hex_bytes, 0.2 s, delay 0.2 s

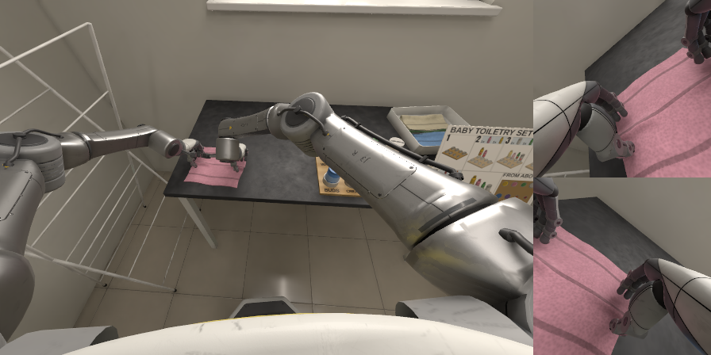R -128 662 587, 1 100 4, 14 -5 99, 45, tips 14 20 134, 25 82 136, 7 82 136, -11 82 132. L -314 664 614, 0 100 4, -15 4 -99, 45, tips 14 -20 134, 25 -82 136, 7 -82 135, -11 -82 132. Base. Head -4 52. Camera 690, 0 79 61, 100 0 0

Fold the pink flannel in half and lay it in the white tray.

8088038248008008008298008008008008008008008008008008008008047F382C800800800827800800800800800800800800800800800800800800800800800
